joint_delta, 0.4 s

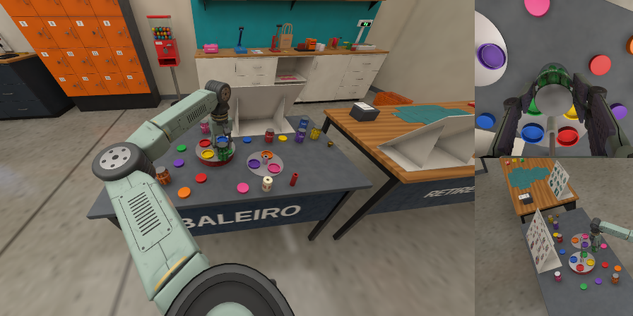R joints -42 98 82 84 82 100 119, 794 -1 907, -1 0 -100, -31 95 0, 54. Torso joints 618. Base. Camera 239 -9 1353, 73 -8 -68, -11 -99 0

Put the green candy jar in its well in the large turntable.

R642504532249532492614491
